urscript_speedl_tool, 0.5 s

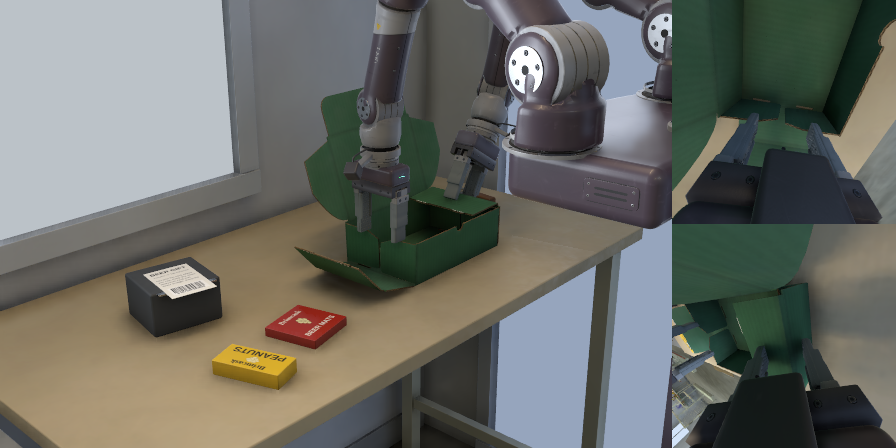R 227 563 1646, -36 86 -37, 59 51 62, 50. L 64 558 1469, 0 100 0, 71 1 -70, 70. Base. Camera 1426, -1 35 94, 100 3 0

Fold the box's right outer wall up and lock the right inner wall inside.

speedl(in_tool([0.008, 0.015, 0.047, -0.61, 0.32, -0.05]), a=5) # right
rq_move(163) # right
speedl(in_tool([-0.001, 0.000, 0.000, 0.00, 0.00, 0.00]), a=5) # left
rq_move(64) # left
set_base([0.000, 0.000, 0.000])
